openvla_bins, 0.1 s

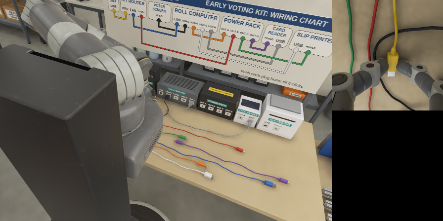R -116 11 1111, -2 78 63, 27 -60 75, 10, tips 0 -10 175, 30 98 175, 0 23 177, -30 95 176. Base. Camera 775, 6 -75 -66

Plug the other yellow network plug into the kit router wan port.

128 128 128 128 128 128 14 128 125 129 128 128 128 128 132 129 128 128 127 128 128 128
